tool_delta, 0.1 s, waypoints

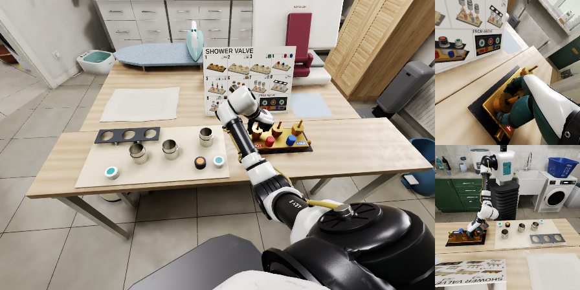R 179 569 544, 0 100 0, 92 0 39, 46, tips 16 16 125, 24 77 125, 6 77 126, -10 43 56, -22 42 51. Base. Camera 630, 2 78 63, 100 -2 0

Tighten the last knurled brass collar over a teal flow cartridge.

R501500499500501421508t499497500i500505500m500504500r500498508l501498506 B500500500
